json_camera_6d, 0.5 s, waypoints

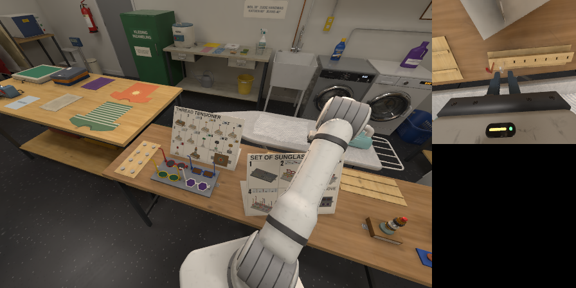R 522 43 900, 1 71 70, -93 -25 26, 16. Base. Head -13 44. Camera 1637, 0 -72 -69
{"arm": {"position": [0.522, 0.043, 0.900], "rotation": [-0.361, 0.659, -0.660, -0.933, -0.251, 0.259], "gripper": 0.016}, "base": [0.000, 0.000, 0.000], "head": [-0.226, 0.767]}

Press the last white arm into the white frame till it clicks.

{"arm": {"position": [0.522, 0.080, 0.937], "rotation": [-0.361, 0.660, -0.659, -0.933, -0.250, 0.259], "gripper": 0.016}, "base": [0.000, 0.000, 0.000], "head": [-0.226, 0.767]}
